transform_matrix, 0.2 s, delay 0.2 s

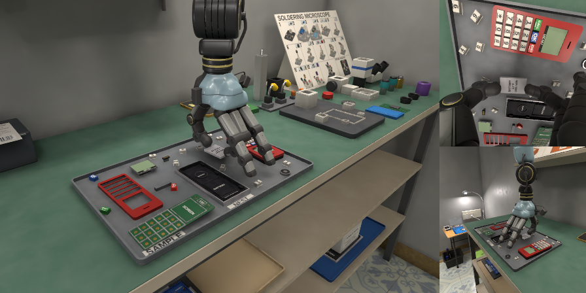R 465 -455 26, 0 0 -100, -96 29 0, 43, tips 0 -34 158, 30 120 161, 0 32 160, -30 119 162. Camera 170 102 345, 41 -80 -44, -89 -46 0
matrix: -0.291 -0.957 0.002 0.465 -0.957 0.291 -0.004 -0.455 0.003 -0.003 -1.000 0.026; gripper: 0.043; thumb: 0.000 -0.034 0.158; index: 0.030 0.120 0.161; middle: 0.000 0.032 0.160; ring: -0.030 0.119 0.162

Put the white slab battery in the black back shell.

matrix: -0.333 -0.943 -0.020 0.433 -0.943 0.333 0.003 -0.399 0.004 0.020 -1.000 0.044; gripper: 0.028; thumb: 0.000 -0.032 0.158; index: 0.030 0.118 0.162; middle: 0.000 0.029 0.160; ring: -0.030 0.118 0.162
